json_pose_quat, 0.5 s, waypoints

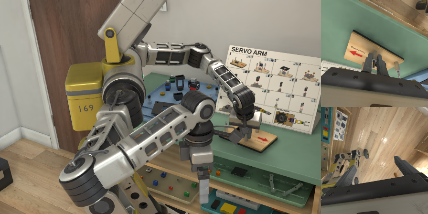R 219 -409 249, 0 0 -100, 0 -100 0, 110. L 485 96 47, 17 33 -93, -88 47 1, 14. Base. Camera 90 -1194 876, 5 88 -46, 99 -9 -6
{"right": {"position": [0.219, -0.409, 0.249], "rotation": [0.000, -1.000, 0.000, 0.000], "gripper": 0.110}, "left": {"position": [0.485, 0.096, 0.047], "rotation": [0.162, -0.507, 0.841, 0.101], "gripper": 0.014}, "base": [0.000, 0.000, 0.000]}

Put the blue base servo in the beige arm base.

{"right": {"position": [0.220, -0.409, 0.249]}, "left": {"position": [0.486, 0.097, 0.047], "gripper": 0.028}}
